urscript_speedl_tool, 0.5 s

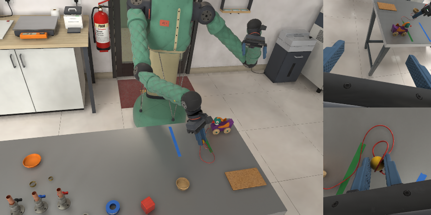R 251 828 758, 35 89 -29, -63 0 -78, 23. L 582 624 1261, -11 47 -88, -99 -5 10, 110. Camera 899, 5 64 76, 100 -7 0

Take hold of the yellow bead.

speedl(in_tool([-0.155, 0.136, -0.105, -0.17, -0.01, 0.34]), a=5) # right
rq_move(255) # right
speedl(in_tool([0.000, 0.001, 0.001, 0.00, 0.00, 0.00]), a=5) # left
rq_move(0) # left
